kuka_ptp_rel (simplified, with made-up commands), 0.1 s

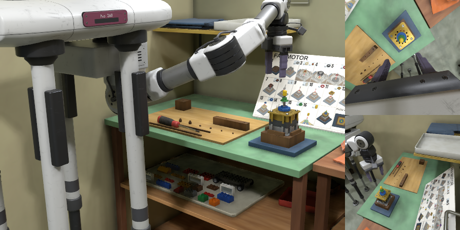R joints 86 111 -71 88 -68 109 -142, 634 -305 1045, 0 0 -100, -48 -88 1, 70. Torso joints 520. Base. Camera -696 -983 1309, 73 62 -27, 64 -77 -2

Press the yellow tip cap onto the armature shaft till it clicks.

PTP_REL {A1 0.84, A2 0.32, A3 0.98, A4 1.21, A5 0.87, A6 0.35, A7 0.86}
GRIP(72.4)
